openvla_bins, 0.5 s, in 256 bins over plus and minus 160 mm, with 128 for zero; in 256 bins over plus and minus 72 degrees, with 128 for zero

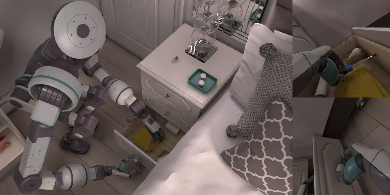R -75 407 1958, 65 -63 41, 60 77 23, 39, tips 21 28 153, 34 88 154, 9 88 154. L 65 263 2035, 23 68 69, -75 -33 57, 25, tips 21 -34 153, 33 -78 154, 9 -80 154. Base. Camera 2018, -3 -57 -82

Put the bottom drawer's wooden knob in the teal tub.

128 128 128 129 128 129 63 128 132 128 127 124 128 128 124 128 128 128 128 128 128 128 22 128 128 128 128 128 128 128 128 128 128 128 128
